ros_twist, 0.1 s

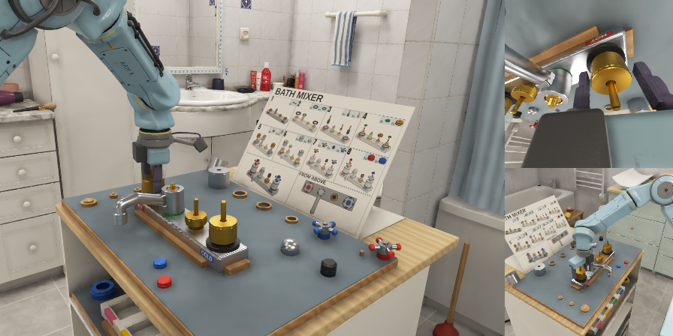R 561 158 886, 0 0 -100, 20 98 0, 58. Base. Camera 188 -541 1179, 64 70 -30, 75 -66 4

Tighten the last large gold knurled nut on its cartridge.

twist: {linear: {x: 0.009, y: 0.003, z: -0.003}, angular: {x: 0.02, y: 0.03, z: 0.28}}
gripper: {position: 0.018}
cmd_vel: {linear: {x: 0.000, y: 0.000}, angular: {z: 0.00}}
